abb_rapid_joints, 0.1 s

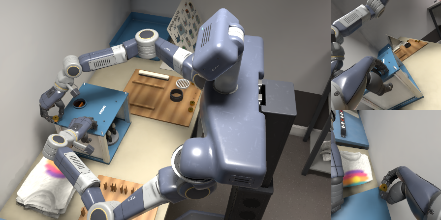R joints 28 87 -92 57 95 -49 -12, 671 -124 1025, 1 0 -100, 78 62 1, 18, tips 15 29 124, 24 62 125, 6 60 125, -10 43 56, -22 42 51. L joints 14 58 -62 61 105 -68 -71, 511 -86 1001, -5 -42 -91, 13 90 -42, 34, tips 15 -22 124, 21 -71 125, 4 -71 126, -12 -72 121, -27 -73 109. Torso joints 647. Base. Camera 66 735 2055, 13 -68 -72, -98 -18 0
T_ROB_R: MoveAbsJ [28.2,86.7,-92.2,57.3,95.2,-49.2,-12.3], vmax, fine, tool0;
T_ROB_R: g_MoveTo 17.7;
T_ROB_R: Set_thumb [15.2,28.6,123.9];
T_ROB_R: Set_index [23.9,62.5,125.1];
T_ROB_R: Set_middle [5.7,60.2,125.3];
T_ROB_R: Set_ring [-10.2,42.5,56.1];
T_ROB_R: Set_little [-21.9,41.6,51.1];
T_ROB_L: MoveAbsJ [14.2,58.1,-61.8,60.9,105.4,-67.7,-71.0], vmax, fine, tool0;
T_ROB_L: g_MoveTo 34.2;
T_ROB_L: Set_thumb [14.6,-22.2,124.3];
T_ROB_L: Set_index [21.4,-71.5,125.3];
T_ROB_L: Set_middle [4.0,-71.4,125.6];
T_ROB_L: Set_ring [-12.4,-71.7,121.4];
T_ROB_L: Set_little [-27.3,-73.3,109.1];
Set_torso [647.0];
Set_base [0.0,0.0,0.0];

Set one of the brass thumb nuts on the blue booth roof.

T_ROB_R: MoveAbsJ [28.3,86.6,-92.0,57.0,95.4,-49.4,-12.8], vmax, fine, tool0;
T_ROB_R: g_MoveTo 2.7;
T_ROB_R: Set_thumb [16.0,36.9,121.6];
T_ROB_R: Set_index [22.9,56.5,123.1];
T_ROB_R: Set_middle [6.3,56.3,124.2];
T_ROB_R: Set_ring [-10.6,42.0,55.8];
T_ROB_R: Set_little [-21.5,41.6,50.9];
T_ROB_L: MoveAbsJ [13.8,58.2,-62.2,60.1,104.9,-67.6,-70.9], vmax, fine, tool0;
T_ROB_L: g_MoveTo 34.1;
T_ROB_L: Set_thumb [14.7,-22.1,124.3];
T_ROB_L: Set_index [21.4,-71.1,125.2];
T_ROB_L: Set_middle [3.8,-70.0,126.7];
T_ROB_L: Set_ring [-12.4,-71.8,121.3];
T_ROB_L: Set_little [-27.2,-73.5,109.1];
